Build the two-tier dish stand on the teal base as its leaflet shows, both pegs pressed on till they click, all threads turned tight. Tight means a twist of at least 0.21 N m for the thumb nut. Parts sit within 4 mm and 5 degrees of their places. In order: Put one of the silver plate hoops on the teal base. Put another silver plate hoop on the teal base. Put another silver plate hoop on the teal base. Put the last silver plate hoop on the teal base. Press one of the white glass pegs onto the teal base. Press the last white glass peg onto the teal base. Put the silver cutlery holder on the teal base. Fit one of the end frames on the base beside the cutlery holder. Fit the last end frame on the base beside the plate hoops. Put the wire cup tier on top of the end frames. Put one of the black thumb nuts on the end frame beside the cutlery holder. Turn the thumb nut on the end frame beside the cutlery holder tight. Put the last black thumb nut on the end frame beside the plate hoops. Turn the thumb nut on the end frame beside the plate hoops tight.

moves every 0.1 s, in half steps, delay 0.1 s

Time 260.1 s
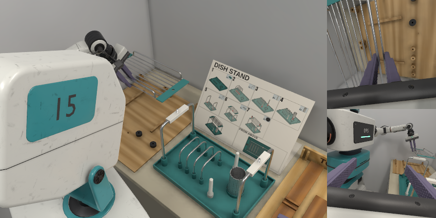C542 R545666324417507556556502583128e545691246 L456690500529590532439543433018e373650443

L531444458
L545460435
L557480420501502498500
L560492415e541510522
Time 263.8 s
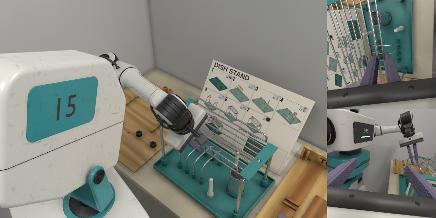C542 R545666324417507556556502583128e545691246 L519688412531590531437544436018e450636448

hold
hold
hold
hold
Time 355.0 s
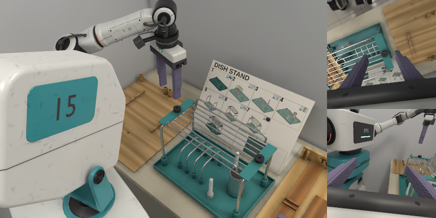C542 R545666324417507556556502583128e545691246 L496660447500600500446500584071e426619448

hold
hold
hold
hold
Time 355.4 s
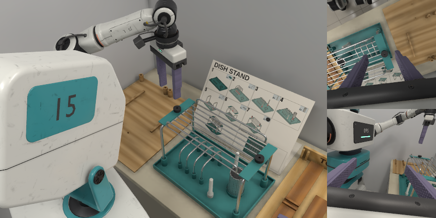C542 R545666324417507556556502583128e545691246 L496660447500600500446500584071e426619448

hold
hold
hold
hold
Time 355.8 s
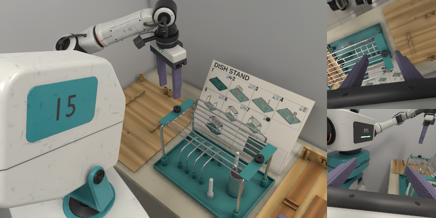C542 R545666324417507556556502583128e545691246 L496660447500600500446500584071e426619448

done
